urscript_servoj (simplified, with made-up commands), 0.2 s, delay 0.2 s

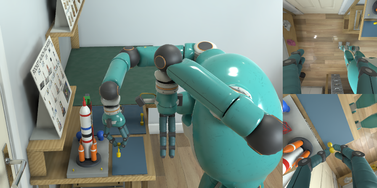R joints 100 27 -77 90 94 -88 -77, 418 42 114, -9 -1 -100, -93 36 8, 7, tips 0 -7 144, 12 16 146, -12 20 147. L joints 128 117 -77 124 -56 113 -50, 259 391 369, 0 0 -100, 0 -100 0, 126, tips 0 75 145, 12 -74 147, -12 -74 147. Torso joints 463. Base. Camera 338 1277 941, -1 -90 -44, -100 1 0
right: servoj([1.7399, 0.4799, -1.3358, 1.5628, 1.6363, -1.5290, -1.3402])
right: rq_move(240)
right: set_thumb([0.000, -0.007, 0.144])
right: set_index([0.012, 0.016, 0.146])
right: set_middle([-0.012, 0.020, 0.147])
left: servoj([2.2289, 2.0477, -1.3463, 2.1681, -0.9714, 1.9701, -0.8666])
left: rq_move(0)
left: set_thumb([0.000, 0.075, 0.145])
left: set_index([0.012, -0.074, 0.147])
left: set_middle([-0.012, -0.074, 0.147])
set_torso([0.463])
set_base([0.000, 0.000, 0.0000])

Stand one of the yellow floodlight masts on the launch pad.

right: servoj([1.7852, 0.2646, -1.3572, 1.0902, 1.6515, -1.5281, -1.6035])
right: rq_move(255)
right: set_thumb([0.000, 0.003, 0.139])
right: set_index([0.012, 0.003, 0.141])
left: servoj([2.2297, 2.0482, -1.3459, 2.1686, -0.9700, 1.9697, -0.8659])
